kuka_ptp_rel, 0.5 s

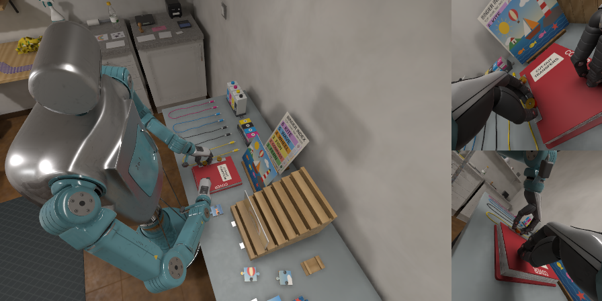R joints 41 27 -96 84 12 8 28, 322 54 37, 12 50 -86, 19 84 51, 0, tips 15 48 122, 24 52 126, 7 52 126. L joints -6 28 -41 118 -20 -79 69, 314 184 44, 1 0 -100, -94 -33 -1, 21, tips 16 -29 124, 24 -66 126, 7 -65 125. Torso joints 475. Base. Camera 362 -462 1020, 6 59 -80, 100 -8 1

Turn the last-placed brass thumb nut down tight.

L: PTP_REL {A1 -0.01, A2 0.23, A3 -0.07, A4 -0.07, A5 0.03, A6 0.47, A7 -0.24}
L: GRIP(1.7)
L: SET_thumb({thumb_x 0.4, thumb_y -16.0, thumb_z -5.0})
L: SET_index({index_x -2.2, index_y 9.4, index_z -2.9})
L: SET_middle({middle_x -0.7, middle_y 9.5, middle_z -3.1})
